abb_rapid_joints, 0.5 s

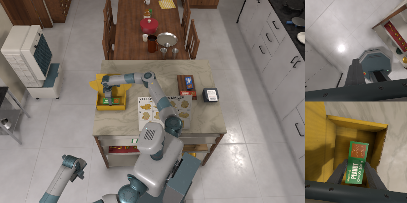R joints 87 42 -101 71 -88 77 -4, 714 -373 58, -1 0 -100, -55 84 0, 56. L joints 94 58 -91 135 93 -90 78, 436 262 185, 0 0 -100, 0 -100 0, 0. Torso joints 747. Base. Camera -131 411 1637, 28 -50 -82, -85 -52 3
T_ROB_R: MoveAbsJ [86.8,42.1,-101.4,71.1,-87.8,76.5,-4.3], vmax, fine, tool0;
T_ROB_R: g_MoveTo 56.3;
T_ROB_L: MoveAbsJ [94.4,57.6,-90.8,135.3,93.3,-90.3,77.5], vmax, fine, tool0;
T_ROB_L: g_MoveTo 0.0;
Set_torso [747.4];
Set_base [0.0,0.0,0.0];

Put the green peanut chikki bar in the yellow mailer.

T_ROB_R: MoveAbsJ [83.6,40.9,-102.2,68.8,-88.6,73.0,-5.0], vmax, fine, tool0;
T_ROB_R: g_MoveTo 72.3;
Set_base [0.0,-0.2,0.0];
